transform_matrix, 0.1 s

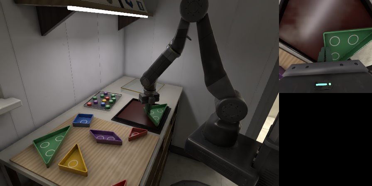R 439 103 52, -1 -1 -100, -37 -93 1, 3. Base. Camera -76 727 548, 63 -66 -42, -71 -71 6
matrix: 0.930 -0.368 -0.005 0.439 -0.368 -0.930 -0.006 0.103 -0.003 0.007 -1.000 0.052; gripper: 0.003
base: 0.000 0.000 0.000

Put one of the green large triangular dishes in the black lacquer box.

matrix: 0.930 -0.368 -0.009 0.437 -0.368 -0.930 -0.018 0.102 -0.002 0.020 -1.000 0.047; gripper: 0.000
